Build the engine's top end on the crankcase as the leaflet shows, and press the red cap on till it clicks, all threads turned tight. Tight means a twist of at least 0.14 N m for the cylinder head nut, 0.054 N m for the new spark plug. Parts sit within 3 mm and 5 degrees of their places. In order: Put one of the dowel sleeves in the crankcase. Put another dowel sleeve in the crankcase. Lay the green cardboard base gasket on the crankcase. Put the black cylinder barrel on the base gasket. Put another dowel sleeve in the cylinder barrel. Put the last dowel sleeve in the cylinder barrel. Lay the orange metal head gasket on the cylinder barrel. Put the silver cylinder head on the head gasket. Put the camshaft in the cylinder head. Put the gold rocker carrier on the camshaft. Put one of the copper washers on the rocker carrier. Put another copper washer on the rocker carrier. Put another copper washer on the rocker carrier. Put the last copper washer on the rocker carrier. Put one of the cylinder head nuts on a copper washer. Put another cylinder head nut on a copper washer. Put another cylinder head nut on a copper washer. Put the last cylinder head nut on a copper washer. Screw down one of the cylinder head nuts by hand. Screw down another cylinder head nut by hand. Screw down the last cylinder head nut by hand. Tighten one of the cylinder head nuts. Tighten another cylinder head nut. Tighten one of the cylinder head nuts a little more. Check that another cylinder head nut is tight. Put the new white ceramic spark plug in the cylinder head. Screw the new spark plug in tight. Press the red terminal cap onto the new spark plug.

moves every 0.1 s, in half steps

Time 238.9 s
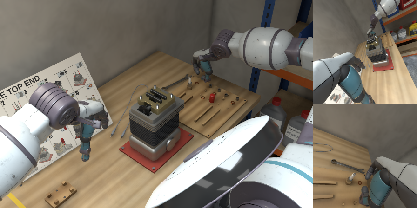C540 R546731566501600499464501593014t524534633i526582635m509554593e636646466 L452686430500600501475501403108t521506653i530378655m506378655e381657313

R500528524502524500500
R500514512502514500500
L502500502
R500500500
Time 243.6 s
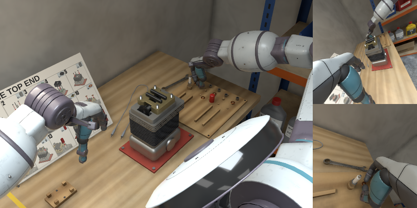C540 R543741569501600499476502597002t524540634i527571636m509554593e626643470 L452686429500600500474500404108t521506653i530378655m506378655e381657312

hold
R500502500t500505498i500496499m500500496
Rm500500496
R500504500t501505498m500500496
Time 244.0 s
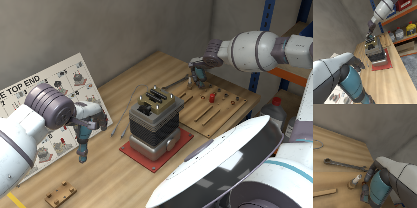C540 R543741569501600499476501597002t524540634i527571635m509554588e626643470 L452686429500600500474500404108t521506653i530378655m506378655e381657312

Rm500500496
R500504500
Rm500500496
hold
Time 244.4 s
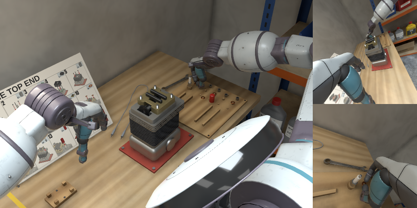C540 R543741569501600499476501597002t524540634i527571635m509555584e626643470 L452686429500600500474500404108t521506653i530378655m506378655e381657312

hold
R500498500
R500492500
R500478500
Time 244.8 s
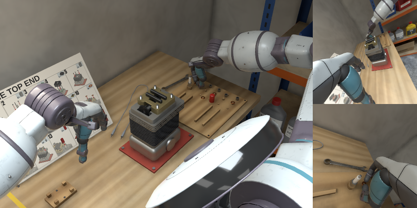C540 R543740569501600499476502597002t524541633i527571636m509554581e627643470 L452686429500600500474500404108t521506653i530378655m506378655e381657312

R500460500
R500432500500502500500
R497410496
R486402478500502500500
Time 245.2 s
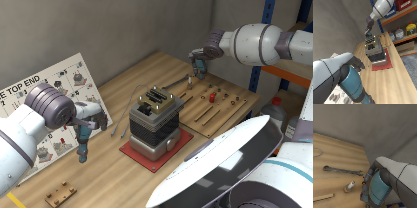C540 R543728569501600499477501597002t524541633i527571636m509554581e629640468 L452686429500600500474500404108t521506653i530378655m506378655e381657312

R472410456500502500500
R456426432
R446442418
R441452411500502498500
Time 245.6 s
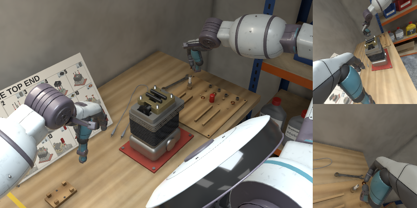C540 R535712556501600500478501598002t524541633i527571636m509554581e632635464 L452686429500600500474500404108t521506653i530378655m506378655e381657312

R438454409
R438454409
R438452409
R440452409498502500500
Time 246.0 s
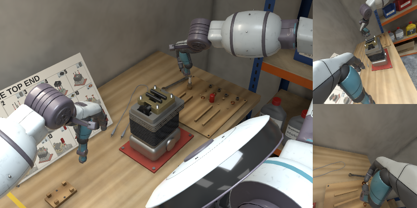C540 R523702537501600500479500598002t524541633i527571636m509554581e630626461 L452686429500600500474500404108t521506653i530378655m506378655e381657312

R440452409
R438454409e465440486
R438454409
R438452409
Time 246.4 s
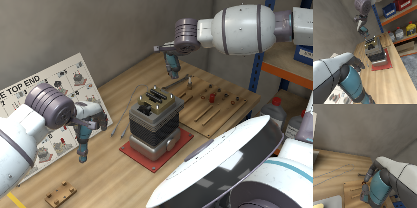C540 R511692519501600500480500598002t524541633i527571636m509554581e624615458 L452686429500600500474500404108t521506653i530378655m506378655e381657312

R441452411
R441452411498502500500
R441452411t500504499i501495497m500501499
R440452409
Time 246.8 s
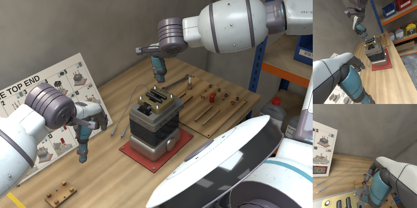C540 R499682500501600500481500598002t524541634i527571636m509555581e615602454 L452686429500600500474500404108t521506653i530378655m506378655e381657312

R440454409
R441466413498502500500e448464490
R448484419e450486506
R467524451e462502516
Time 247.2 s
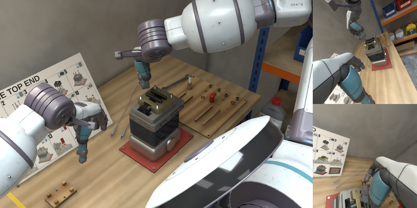C540 R487675482501600500483500598003t524540634i527571635m509555581e604594451 L451686429500600500474500404108t521506653i530378655m506378655e381657312

R487556484498502500500e475510518
R500558502
R502536502
R500512500
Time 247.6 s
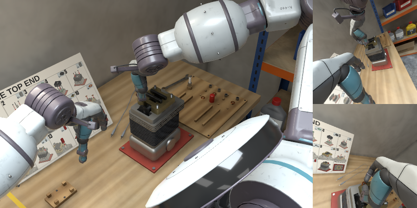C540 R485684480501600499484501599003t524540634i527571635m509555580e600596454 L452686430500600500474500404108t521506653i530378655m506378655e381657312

hold
R500500500
hold
hold
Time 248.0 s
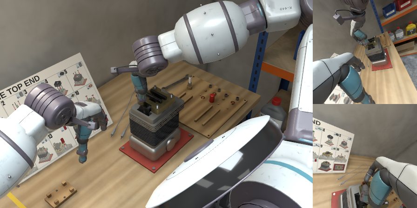C540 R485685480501600499484501599003t524540634i527571635m509555580e600596454 L452686429500600500474500404108t521506653i530378655m506378655e381657312

hold
hold
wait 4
R502498500
R506496499
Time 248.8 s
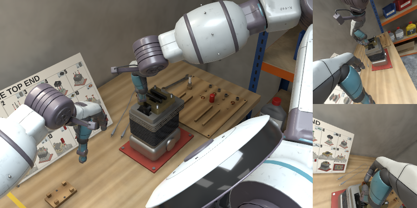C540 R486685480501600499484501599003t524540634i527571635m509555580e600596454 L452686429500600500474500404108t521506653i530378655m506378655e381657312

R508494501502502500500
R508498501
R504502499
R500508500
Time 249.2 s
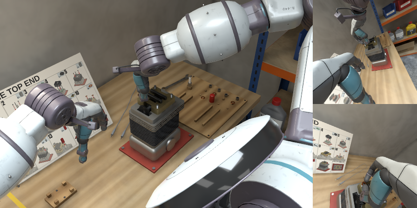C540 R487684480501600500484500599003t524540634i527571635m509555580e602596454 L452686429500600500474500404108t521506653i530378655m506378655e381657312

R498508500
R500508500
R500506500
R500506500
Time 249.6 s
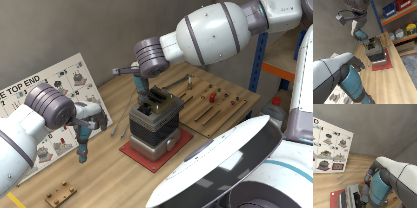C540 R487686480501600500484500599001t524541634i527569635m509555580e601596454 L452686429500600500474500404108t521506653i530378655m506378655e381657312

R500506500
R500506500t500503499i500498500
R500500500t500502499
Rt500502499
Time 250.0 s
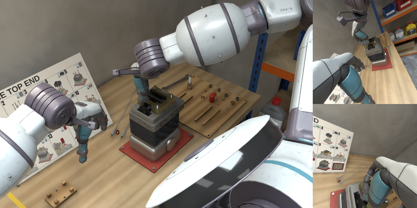C540 R487686480501600500484500599000t524545633i528567634m509555580e601596455 L452686429500600500474500404108t521506653i530378655m506378655e381657312

Rt500502499i500498499
hold
Rt500502499i500497499
hold
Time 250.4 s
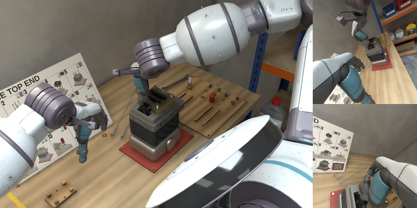C540 R487686480501600500484500599000t524545633i528567635m509555580e601596455 L452686429500600500474500404108t521506653i530378655m506378655e381657312

Ri500498499
R500500500t500501500i500499500
Rt500500499i500501500
Rt500499500
Ri500502500
Rt500498500i500503500m500500501
Rt500494500i499508500m500499506
Rt500491501i498511500m500500507
Rt500490502i498511500m500500508
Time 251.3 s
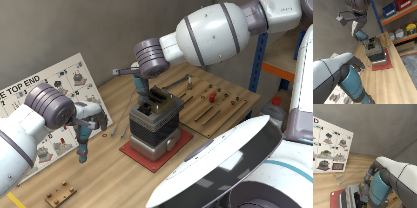C540 R487686480501600500484500599005t524539632i527575635m509555585e601596455 L452686429500600500474500404108t521506653i530378655m506378655e381657312

Rt500494501m500500506
Rt500498500m500499505
hold
hold
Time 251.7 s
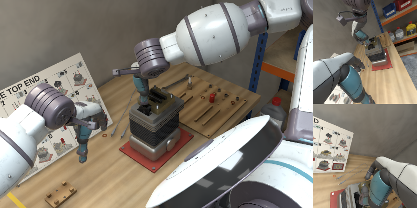C540 R487686480501600500484500599014t524534633i526582635m509554592e601596455 L452686429500600500474500404108t521506653i530378655m506378655e381657312

hold
Lm500501500
Lt500501500i498498500m500514498
Lt501504499i496496499m500541486
Lt501506499i494494499m501560460
Lt501506499i494495499m502550444
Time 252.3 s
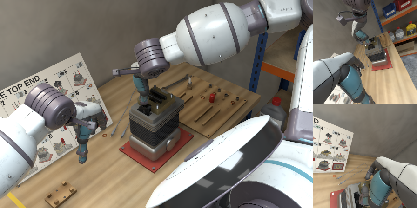C540 R487686480501600500484500599014t524534633i526582635m509554592e601596455 L452686429500600500474500404093t521510653i526374654m506420639e381657312

Lt500504499m502525456
hold
Lm501501493
hold
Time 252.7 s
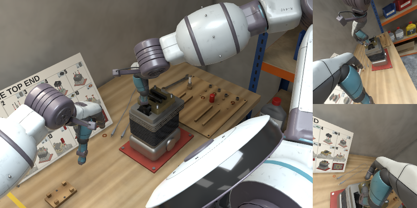C540 R487686480501600500484500599014t524534633i526582635m509554592e601596455 L452686429500600500474500404085t522514652i522372653m508445595e381657312

hold
hold
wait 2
R500482500 L495508521500502500500t500493502i500502501
R502466502500498500500 L489518542500504500500t500490501i500505501
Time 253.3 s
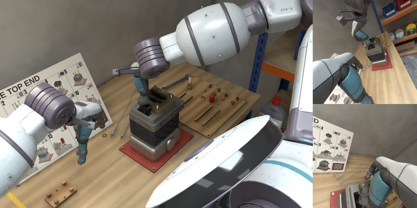C540 R487685480501600500484500599014t524534633i526582635m509554592e601596454 L451686431500600500473500404084t522513652i522373654m509445593e381658313

R510456509500490500500 L485528565500506500500t500487501i500508501
R519458517500480500500 L483532578500508500500t500488500i500509500
R529464526500468500500 L482534586500510500500t499489500i499510500e514520562
R537472528500462500500 L482534586500508500500t499490500i499510500e516520562
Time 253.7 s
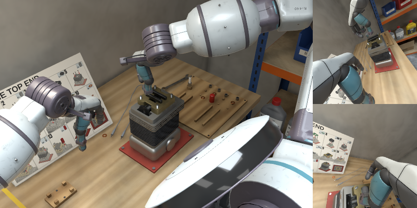C540 R490677482501600501471500596014t524534633i526582635m509554592e611600454 L447693446501600499468500405062t522497653i522384654m509445593e383662325

R539476530500460500500 L482534584502508502500t500491499i500510500e518518560
R537476530500460500500 L482536584502508502500t501490493i500510496e520522561
R535478531498460500500 L483540582502508500500t502488486i501511491e523526563
R535480531498460500500 L489544579502508500500t502490483i502510486e525524563
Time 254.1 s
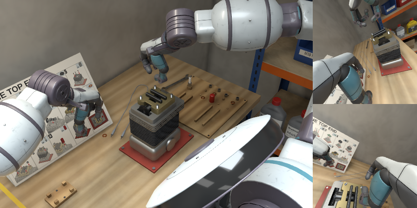C540 R497672488501600500445500584014t524534633i526582635m509554592e627613456 L444700463501600499462500408040t522483647i522399650m509445593e387667338

R537482530500460502500 L497548569502508502500t502494487i503509484
R539486530500460502500 L504550562500506502500t501494493i502509490
R539490530500460500500 L509552555500506500500t500493497i501509495
R537496530500460500500 L511554553502506500500t500493499i501509499
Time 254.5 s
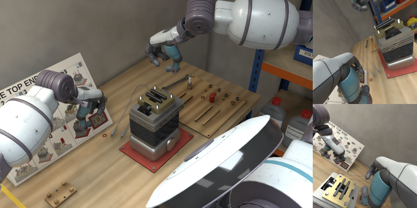C540 R505669495500600501423500564014t524534633i526582635m509554592e637629458 L444710476501600499457499410025t524474634i525411635m509445593e392673349

R538502532500460500500 L510558551502506502500t500492500i501505500
R540506532500458500500 L510558547502504502500t500502501i500501499e525530540
R542508532500458498500 L511556539t501497498i501508497m500500497e519524529
R540510532500460498500 L507552529502502500500t500501499i500502500m499500500e516526524
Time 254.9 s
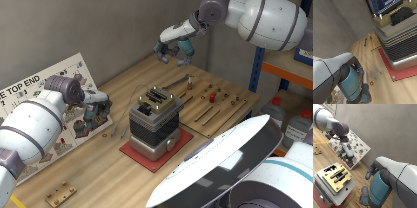C540 R513670501500600501408500539014t524534633i526582635m509554592e643641459 L446722486500600500454500411018t524470634i526417634m509445593e397679357

R540512532500460498500 L501552520t500496499e511526514
R537510530500460500500 L501548518t500497499i500501500m500501500
R540512532500460500500 L500542514t501491498i502508497m501500496
R537510530500460498500 L502530510t500499501i500499501m501500500
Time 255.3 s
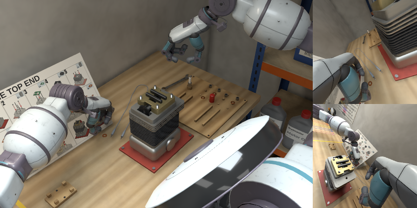C540 R521672508500600501401500511014t524534633i526582635m509554592e644648460 L447732490501600500454500411010t525465632i527422633m509446591e399684360

R533508525500468498500 L501516506m500500502
R521506517500476498500
R512502508
hold
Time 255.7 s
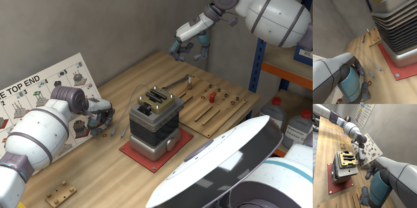C540 R526673512500600500400500493014t524534633i526582635m509554592e643648461 L447734491501600500454500411013t524466633i526418636m509446593e400686361

R500500500500500500500
hold
hold
hold
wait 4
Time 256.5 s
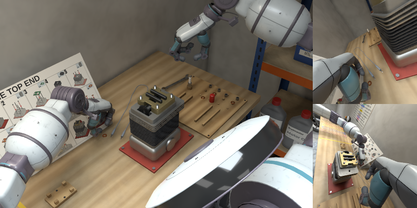C540 R526673512500600500400500493014t524534633i526582635m509554592e643648461 L447734491501600500454500411013t524466634i526418636m509446593e400686360

L498520498498502500500
L497540496
L498544498498502500500
L498530500
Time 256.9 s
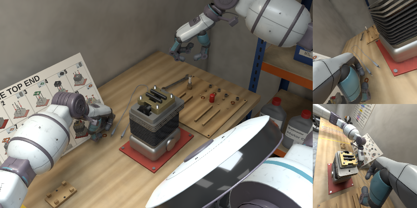C540 R526673512500600500400501493014t524534633i526582635m509554592e643648461 L446741490500600499452499412013t524466634i526418636m509446593e400689360

L500514500
hold
hold
hold
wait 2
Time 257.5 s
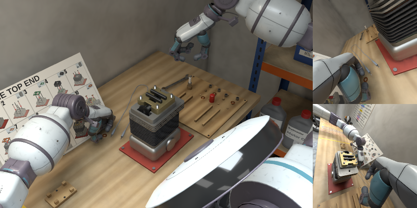C540 R526673512500600500400500493014t524534633i526582635m509554592e643648461 L446742490500600499452499412013t524466634i526418636m509446593e400690360

L500502500
L500506500
L500510502m500499500e500494500
L498510502e500494500
L498496500e500502500
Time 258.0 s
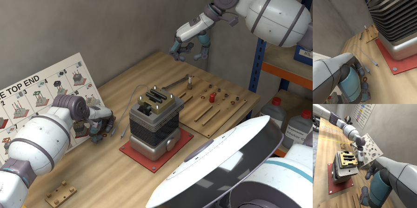C540 R526673512500600500400500493014t524534633i526582635m509554592e643648461 L446743490500600499452499412013t524466633i526419635m509445593e400689360

Le500506498
hold
Lm500501500
hold
hold
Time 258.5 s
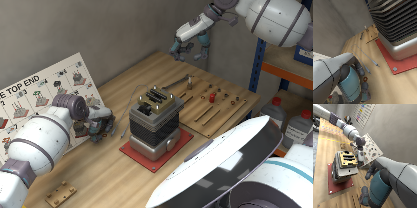C540 R526673512500600500400500493014t524534633i526582635m509554592e643648461 L446742490500600499452499412013t524466633i526418636m509446593e400690360

L500500502
L500502502500500502500
L502504502
L502506502
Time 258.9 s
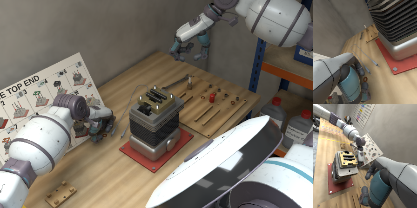C540 R526673512500600500400500493014t524534633i526582635m509554592e643648461 L446743490499600499452499412013t524466633i526418636m509446593e400690361

L500508500
L498508500
L500500500i500499500m500499500
hold
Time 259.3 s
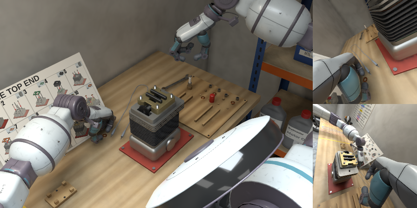C540 R526673512500600500400500493014t524534633i526582635m509554592e643648461 L447743490499600499452499412014t524466633i526418635m509446593e401690361

hold
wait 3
Lt500497500i500502501
L498500500t500495500i500505501
Li500505500
